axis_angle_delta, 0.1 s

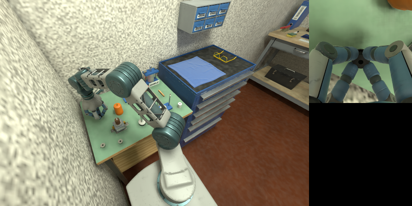R 581 218 908, -1 0 -100, -99 11 1, 18, tips 0 -18 157, 18 0 157, 0 20 157, -19 0 158. Base. Camera 10 127 1532, 59 -31 -74, -46 -89 0

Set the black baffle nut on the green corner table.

position: -0.1 -0.1 -3.0; rotation: 0.37 -0.47 -0.80 0.9; gripper: 0.3; thumb: 0.0 2.5 -1.5; index: -3.3 0.0 -2.3; middle: 0.0 -3.6 -2.5; ring: 3.6 0.0 -2.5
base: 0.0 0.0 0.0
